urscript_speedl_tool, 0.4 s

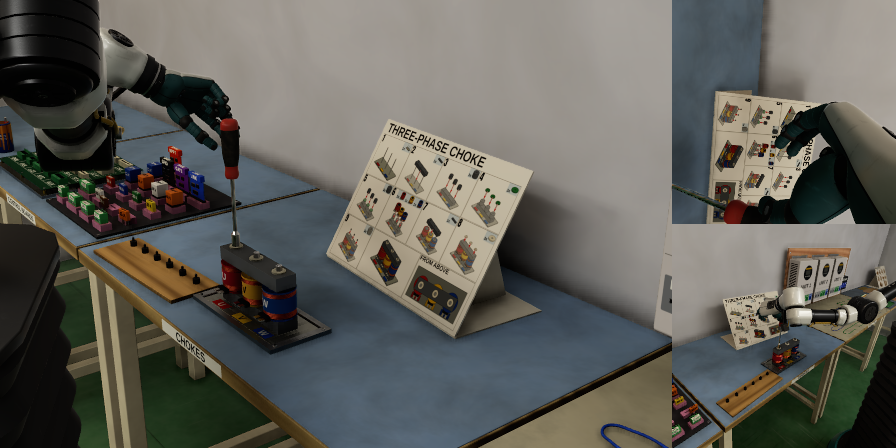R -197 389 1435, 68 66 -32, 37 6 93, 50, tips 15 14 124, 24 79 126, 6 79 125, -10 41 66, -22 39 60. Base. Camera 663, 0 35 94, 100 1 0

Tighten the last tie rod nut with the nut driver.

speedl(in_tool([0.008, -0.022, -0.004, 0.05, -0.03, -0.05]), a=5)
rq_move(122)
set_thumb([0.000, 0.000, 0.000])
set_index([0.000, 0.000, 0.000])
set_middle([0.000, 0.000, 0.000])
set_ring([0.000, 0.000, 0.000])
set_little([0.000, 0.000, 0.000])
set_base([0.000, 0.000, 0.000])
